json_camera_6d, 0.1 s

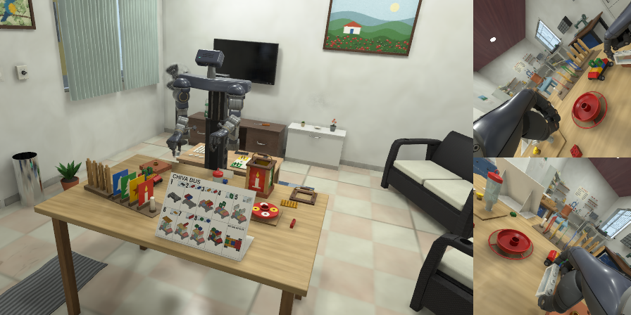R -392 -26 2092, -5 99 10, -28 9 -96, 40, tips 15 7 125, 16 80 125, 6 45 62, -10 43 56, -22 42 51. L -144 -49 1972, -21 98 -3, 67 16 73, 0, tips 15 -41 124, 24 -50 125, 7 -50 125, -10 -41 61, -21 -40 55. Base. Camera 906, 6 -93 -37
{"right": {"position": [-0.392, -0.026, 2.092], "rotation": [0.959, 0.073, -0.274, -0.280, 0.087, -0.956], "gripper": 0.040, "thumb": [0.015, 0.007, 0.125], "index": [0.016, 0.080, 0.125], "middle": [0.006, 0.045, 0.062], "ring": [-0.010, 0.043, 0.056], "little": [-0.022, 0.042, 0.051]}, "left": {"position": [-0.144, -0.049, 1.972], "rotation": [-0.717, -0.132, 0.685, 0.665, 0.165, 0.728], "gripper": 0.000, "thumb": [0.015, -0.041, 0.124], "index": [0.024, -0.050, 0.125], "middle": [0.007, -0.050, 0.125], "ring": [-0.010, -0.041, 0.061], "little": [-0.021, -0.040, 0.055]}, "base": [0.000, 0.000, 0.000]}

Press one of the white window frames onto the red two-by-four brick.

{"right": {"position": [-0.415, -0.040, 2.065], "rotation": [0.958, 0.049, -0.283, -0.280, -0.069, -0.958], "gripper": 0.025, "thumb": [0.016, 0.028, 0.123], "index": [0.017, 0.060, 0.122], "middle": [0.006, 0.044, 0.063], "ring": [-0.010, 0.043, 0.056], "little": [-0.021, 0.041, 0.051]}, "left": {"position": [-0.197, -0.041, 1.963], "rotation": [-0.670, -0.163, 0.724, 0.698, 0.194, 0.689], "gripper": 0.000, "thumb": [0.015, -0.045, 0.123], "index": [0.023, -0.048, 0.124], "middle": [0.006, -0.048, 0.124], "ring": [-0.010, -0.041, 0.061], "little": [-0.021, -0.040, 0.055]}, "base": [0.000, 0.000, 0.000]}
